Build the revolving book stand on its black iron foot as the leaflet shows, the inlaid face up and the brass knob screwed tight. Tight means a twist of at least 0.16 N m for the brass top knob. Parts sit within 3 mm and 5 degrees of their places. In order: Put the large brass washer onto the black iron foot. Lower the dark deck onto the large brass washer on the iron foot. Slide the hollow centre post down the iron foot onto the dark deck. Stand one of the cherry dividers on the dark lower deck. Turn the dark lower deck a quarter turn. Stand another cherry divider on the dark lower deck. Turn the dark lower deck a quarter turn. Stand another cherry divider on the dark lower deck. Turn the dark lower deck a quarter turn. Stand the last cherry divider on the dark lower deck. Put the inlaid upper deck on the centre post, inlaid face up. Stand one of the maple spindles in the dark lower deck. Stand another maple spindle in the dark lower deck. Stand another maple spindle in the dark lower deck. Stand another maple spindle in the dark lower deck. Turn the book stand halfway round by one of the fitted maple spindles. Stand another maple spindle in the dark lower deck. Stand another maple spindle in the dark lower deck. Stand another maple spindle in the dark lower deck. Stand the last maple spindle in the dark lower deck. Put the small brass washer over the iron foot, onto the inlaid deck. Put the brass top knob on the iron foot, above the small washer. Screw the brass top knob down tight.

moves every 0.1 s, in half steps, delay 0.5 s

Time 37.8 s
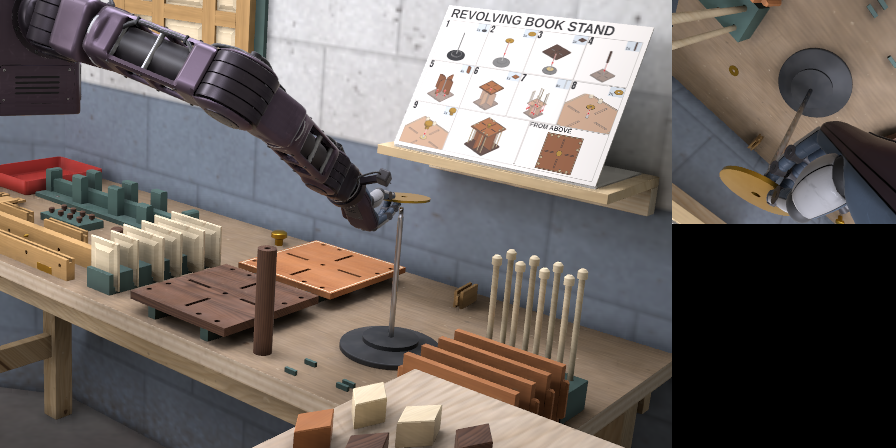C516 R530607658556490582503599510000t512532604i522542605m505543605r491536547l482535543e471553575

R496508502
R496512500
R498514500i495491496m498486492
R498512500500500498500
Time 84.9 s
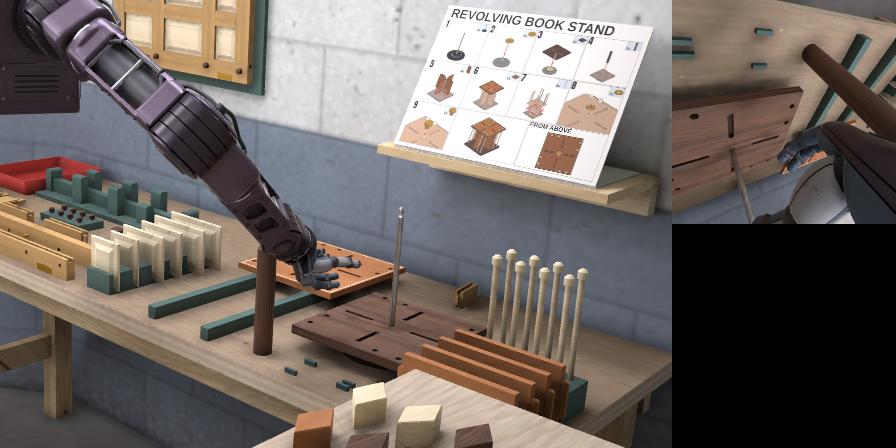C516 R512633643587521545452562562053t513507605i520573605m505572605r491533556l482533550e461563567

R491486517508528530500
R491488517508528532500
R489490517506528532500
R485492517504526534500
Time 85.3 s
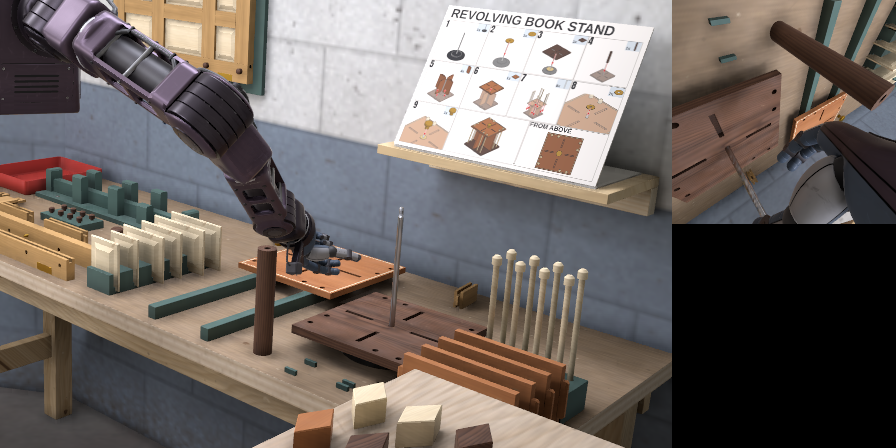C516 R511629645589533531456548576054t513506605i520572605m505573605r491533556l483533550e465557569

R483492517502526534500
R481494517502524534500
R477496520503524536500
R473496520503522536500
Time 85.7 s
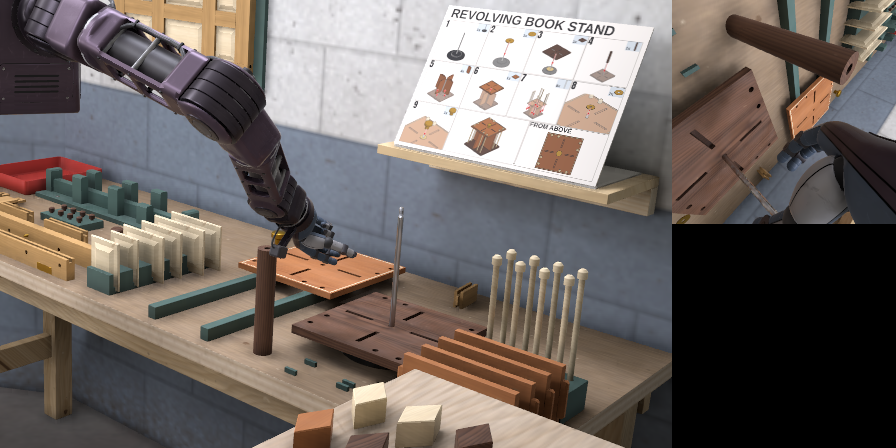C516 R510627647585549516463535586054t513506605i520572605m505573605r491533556l483533550e469553572

R471494518503520538500
R467494518501520538500
R463492517501518538500
R459492517503516538500
